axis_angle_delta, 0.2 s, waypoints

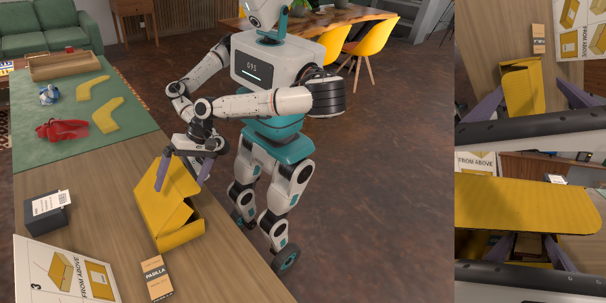R 543 17 61, 81 -17 -57, -21 -98 -1, 74. L 548 145 201, 42 -4 -91, 90 -9 42, 128. Base. Camera 805 728 818, -47 -63 -62, -80 60 0

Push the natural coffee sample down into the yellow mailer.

right position: 1.4 -0.5 -1.1; gripper: 6.7
left position: 0.0 0.0 0.0
base: 0.0 0.0 0.0
